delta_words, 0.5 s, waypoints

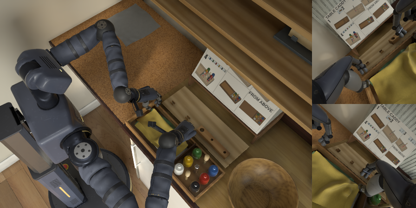R 116 1223 557, 7 99 12, 65 -14 75, 24, tips 15 28 124, 24 66 125, 6 66 125, -10 41 66, -22 39 59. L -14 1232 706, 13 99 5, -85 14 -51, 24, tips 15 -28 124, 24 -66 125, 6 -66 125, -10 -40 66, -22 -39 59. Base. Camera 1332, 0 87 50, 100 0 0

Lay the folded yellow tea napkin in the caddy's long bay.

R right 1 up 9 away 1 tipaway 0 open 1t500500500i500500500m500500500r500500500l500500500 L left 8 down 8 near 16 ccw 7 tipleft 1 open 2t500502500i500498500m500498500r500500500l500500500 B500500500
